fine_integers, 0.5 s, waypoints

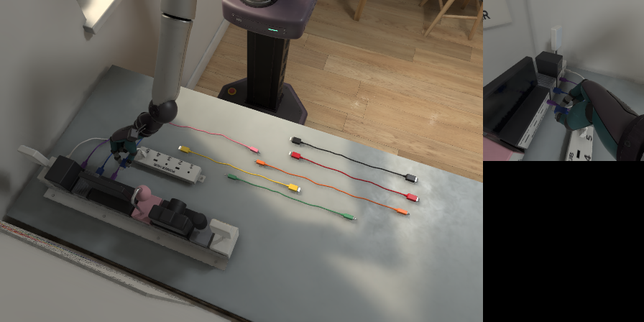R 706 -188 881, 53 1 -85, 3 -100 1, 4, tips 17 34 124, 16 60 125, 7 45 63, -10 43 56, -22 41 51. Base. Camera 969 316 1797, -39 -17 -90, -37 93 -1
70640,-18800,88074,-30196,-538,-8586,382,1680,3360,12419,1554,6005,12526,672,4481,6301,-1033,4322,5586,-2189,4142,5067,0,0,0

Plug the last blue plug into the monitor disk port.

73238,-18745,83675,-30193,-224,-8547,0,1678,4606,12069,1754,4605,12125,672,4480,6201,-1048,4349,5572,-2165,4191,5064,-12,43,-1
